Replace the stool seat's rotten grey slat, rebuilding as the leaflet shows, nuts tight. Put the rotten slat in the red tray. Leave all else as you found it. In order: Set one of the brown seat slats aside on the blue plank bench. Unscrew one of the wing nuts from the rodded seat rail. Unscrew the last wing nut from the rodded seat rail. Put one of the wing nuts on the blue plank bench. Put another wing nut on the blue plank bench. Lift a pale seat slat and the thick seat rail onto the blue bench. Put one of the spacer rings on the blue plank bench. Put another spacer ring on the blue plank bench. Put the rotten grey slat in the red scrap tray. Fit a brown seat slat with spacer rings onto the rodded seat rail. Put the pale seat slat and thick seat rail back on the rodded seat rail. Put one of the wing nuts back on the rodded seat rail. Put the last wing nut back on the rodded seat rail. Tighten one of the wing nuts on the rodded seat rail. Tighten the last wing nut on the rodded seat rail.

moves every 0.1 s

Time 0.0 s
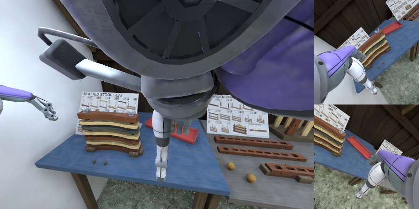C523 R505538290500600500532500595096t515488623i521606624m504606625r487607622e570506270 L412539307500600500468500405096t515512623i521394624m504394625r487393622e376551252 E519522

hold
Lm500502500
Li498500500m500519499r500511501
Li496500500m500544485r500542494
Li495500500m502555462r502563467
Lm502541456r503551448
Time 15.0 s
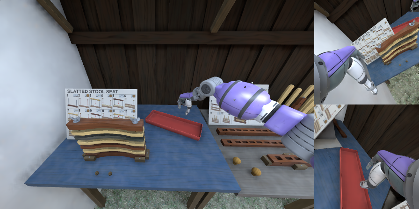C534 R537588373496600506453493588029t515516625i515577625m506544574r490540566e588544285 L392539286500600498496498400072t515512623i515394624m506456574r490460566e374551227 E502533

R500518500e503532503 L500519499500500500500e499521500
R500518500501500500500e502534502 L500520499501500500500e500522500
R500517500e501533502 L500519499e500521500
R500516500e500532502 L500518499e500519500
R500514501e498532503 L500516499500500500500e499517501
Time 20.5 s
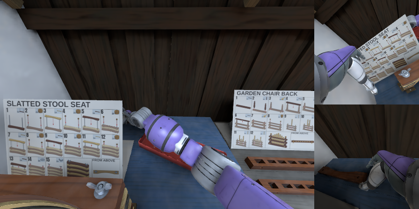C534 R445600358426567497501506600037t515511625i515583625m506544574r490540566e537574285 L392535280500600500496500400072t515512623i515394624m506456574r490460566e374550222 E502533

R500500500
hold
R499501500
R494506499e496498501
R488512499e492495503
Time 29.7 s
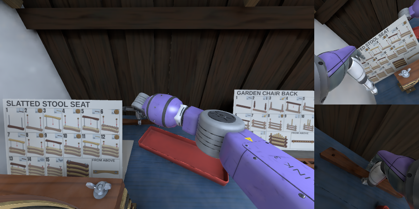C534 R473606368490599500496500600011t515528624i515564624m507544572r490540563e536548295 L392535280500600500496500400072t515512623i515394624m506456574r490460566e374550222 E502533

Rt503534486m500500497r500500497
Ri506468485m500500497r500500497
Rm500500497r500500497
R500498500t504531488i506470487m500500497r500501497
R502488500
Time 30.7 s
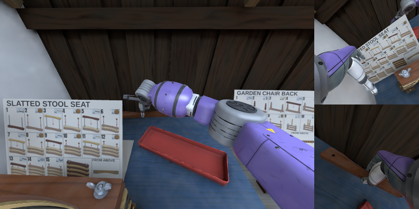C534 R480590368490599500495499600011t515528624i515565625m507545563r490542556e545542296 L392535280500600500496500400072t515512623i515394624m506456574r490460566e374550222 E502533

R542486494499497500500t503526491i505474490e546491498
R548490494499497500500t503525491i505475490e549494495
R552493492499496500500
R550494489500495500500t507529488i495470485
R549495482500494500500t511531487i497468484
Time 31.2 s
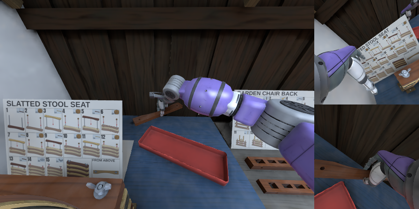C534 R506586363490599500488499599010t511530623i520565625m507545563r490543556e571540293 L392535280500600500496500400072t515512623i515394624m506456574r490460566e374550222 E502533

R544496475499490500500t512532487
R539496468499481500500t511532487i503469486e550498474
R533498463499472500500t505531488i505472488e548497470
R527499458499469500500t501528489i505474489e542499469
R522499454499469500500t499526490i503475490e536500470
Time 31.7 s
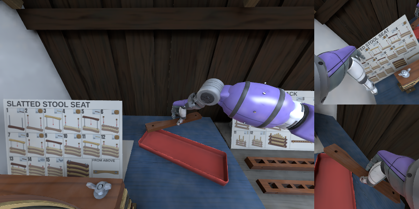C534 R524584344491600495448500586011t520528624i515564625m507545563r490543556e596540278 L392535280500600500496500400072t515512623i515394624m506456574r490460566e374550222 E502533

R519500452499469500500
R518500453499470501500t498525491i504477491
R518500453499470501500t498524491
R517500453499470500500
R517500452499470500500t499523492
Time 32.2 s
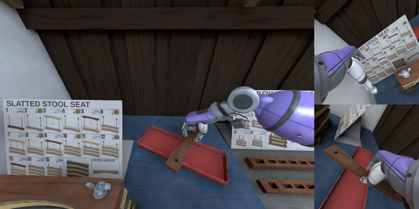C534 R534584318495600492411500546012t518528624i515565625m507545563r490543556e611541263 L392535280500600500496500400072t515512623i515394624m506456574r490460566e374550222 E502533

R517500454499471500500
R515500460499474500500e511497482
R511500469498480500500
R506500483498488500500
hold
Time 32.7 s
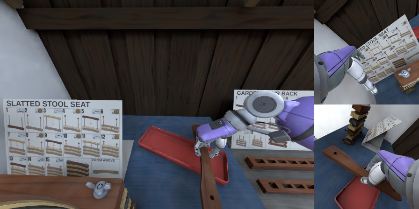C534 R540584302499599490401500512012t517528624i515565625m507545563r490543556e616540254 L392535280500600500496500400072t515512623i515394624m506456574r490460566e374550222 E502533

hold
Rt500524492i504476491
R500500500 B499500500
B492500500
B480500500
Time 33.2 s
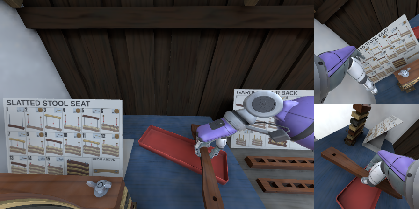C534 R540584301499599489401500512012t516528624i515565625m507545563r490543556e616540254 L392535280500600500496500400072t515512623i515394624m506456574r490460566e374549222 E502533

B467501499
B454501499
R499498497501500500500 B445501499
B439501500
B436502499
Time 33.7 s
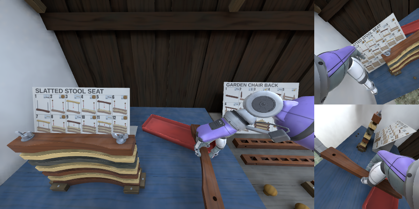C534 R540584302499599489401500512012t516528624i515565625m507545563r490543556e616540257 L392535280500600500496500400072t515512623i515394624m506456574r490460566e374549226 E502533

B438502499
B444501499
B452501500
B463501500
B476501500
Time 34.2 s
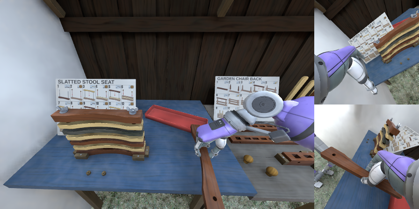C533 R540584302499599490401500512012t516528624i515565625m507545563r490543556e616540256 L392534280500600501496501400072t515512623i515394624m506456574r490460566e374550224 E502533

B490500500
hold
R501501503
hold
hold
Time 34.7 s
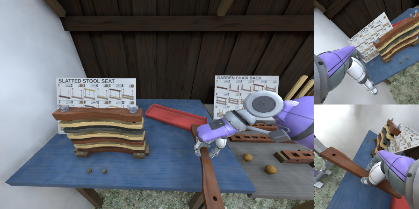C534 R540584302499599489401500512012t516528624i515565625m507545563r490543556e616540254 L392535280500600500496500400072t515512623i515394624m506456574r490460566e374549222 E502533

hold
hold
hold
R500498500 L500498500
R500492500e499502499 L500493499e500493499
